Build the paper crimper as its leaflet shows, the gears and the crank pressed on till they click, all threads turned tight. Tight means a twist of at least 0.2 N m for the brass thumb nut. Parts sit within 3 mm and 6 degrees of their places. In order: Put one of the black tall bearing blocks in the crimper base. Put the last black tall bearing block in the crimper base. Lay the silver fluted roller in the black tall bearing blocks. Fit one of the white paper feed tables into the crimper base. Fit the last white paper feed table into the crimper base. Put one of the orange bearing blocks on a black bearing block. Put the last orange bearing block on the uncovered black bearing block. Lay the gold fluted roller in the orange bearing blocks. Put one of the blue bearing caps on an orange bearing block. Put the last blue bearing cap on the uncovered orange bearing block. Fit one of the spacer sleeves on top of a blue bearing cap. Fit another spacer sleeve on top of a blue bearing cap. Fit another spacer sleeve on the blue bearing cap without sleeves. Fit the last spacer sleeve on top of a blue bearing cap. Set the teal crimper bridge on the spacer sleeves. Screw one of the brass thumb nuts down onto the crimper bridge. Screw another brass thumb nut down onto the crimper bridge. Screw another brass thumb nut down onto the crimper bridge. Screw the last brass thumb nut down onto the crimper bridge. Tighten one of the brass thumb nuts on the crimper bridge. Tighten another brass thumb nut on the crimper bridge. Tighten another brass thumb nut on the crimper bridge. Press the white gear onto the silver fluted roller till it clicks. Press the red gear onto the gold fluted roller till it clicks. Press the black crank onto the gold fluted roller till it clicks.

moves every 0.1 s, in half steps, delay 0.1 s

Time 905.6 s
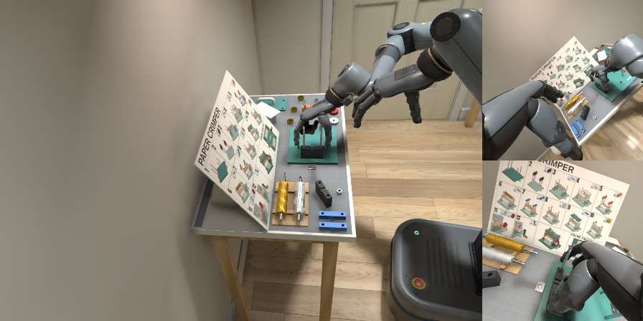C544 R529683454493594468404502528052t517500623i528593625m506543575r487540566e615642532 L562623402499600499595500470096t517513622i529394623m506393625r482393621e604607313

R500500502500500498500e485416512
R502500502e486426504
Re494458503
hold
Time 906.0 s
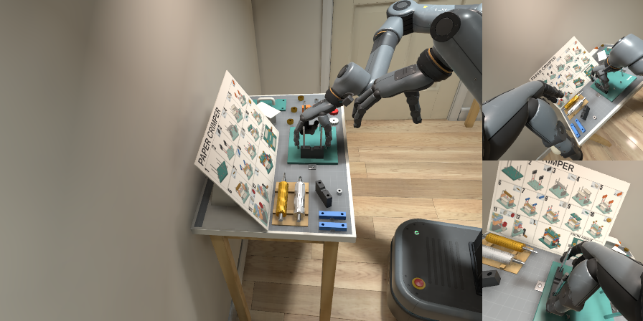C544 R529683454493594468404503529052t517500623i528593625m506543575r487540566e613628534 L562623402499600499595500470096t517513622i529394623m506393625r482393621e604606313

hold
hold
hold
R500500500 Le504494500
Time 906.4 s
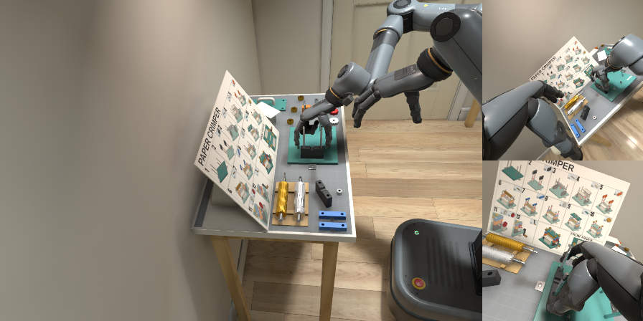C544 R529683454494594468404503528052t517500623i528593625m506543575r487540566e613628534 L562623402499600499595500470096t517513622i529394623m506393625r482393621e604607313

Le516484496
Le522478498
Le520482498
Le516486498
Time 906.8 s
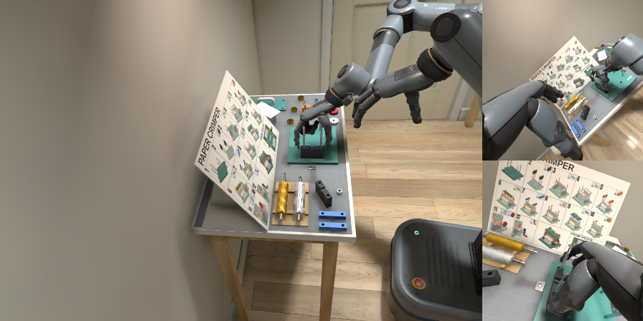C544 R529683454494594468404503528052t517500623i528593625m506543575r487540566e613628534 L562623402499600499595500470096t517513622i529394623m506393625r482393621e608603312

Le514488498
hold
L500500498e510492499
Le512490499
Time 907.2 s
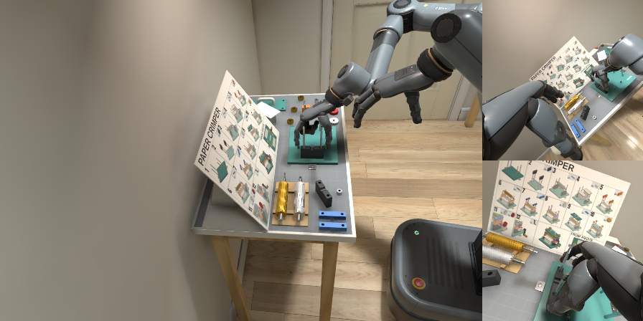C544 R529683454494594468404503528052t517500623i528593625m506543575r487540566e613628534 L562623402499600499595501470096t517513622i529394623m506393625r482393621e610601312

hold
hold
R507478509500510500500 L484510482e513512492
R516454516500520500500 L466524462
